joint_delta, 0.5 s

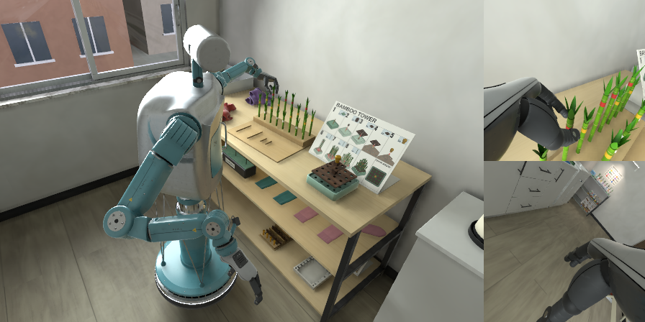R joints -30 42 35 129 29 -74 41, 324 -502 58, -1 -1 -100, 82 -58 0, 96, tips 15 -12 123, 21 106 124, 4 106 125. L joints -24 65 62 59 108 -77 -9, 333 684 201, 35 -61 -71, -87 -50 0, 12, tips 15 -27 124, 15 -66 125, 6 -44 75. Torso joints 295. Base. Camera 372 -1024 879, -10 81 -57, 99 14 2

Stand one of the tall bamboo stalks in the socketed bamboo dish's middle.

Rt500500500i500500500 L500500500499501501500492t499494500i501506500m500500500
